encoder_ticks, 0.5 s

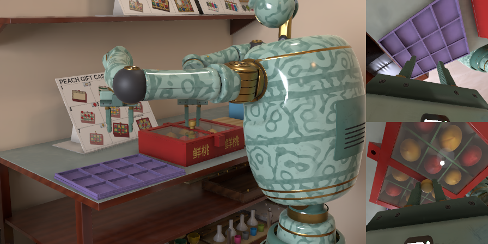R joints 110 8 -100 90 -112 97 -85, 489 20 107, 0 0 -100, -70 -71 0, 29. L joints 111 77 -91 114 134 -117 32, 444 389 157, 0 -1 -100, -70 -72 1, 54. Torso joints 225. Base. Camera -762 1310 523, 69 -69 -22, -70 -71 0
3303,2140,909,3068,771,3151,1086,29,3315,2929,1011,3347,3573,716,2414,54,225,0,0,2048

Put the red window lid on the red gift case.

3304,2140,909,3067,772,3152,1083,42,3315,2929,1011,3347,3573,717,2414,54,225,0,0,2048
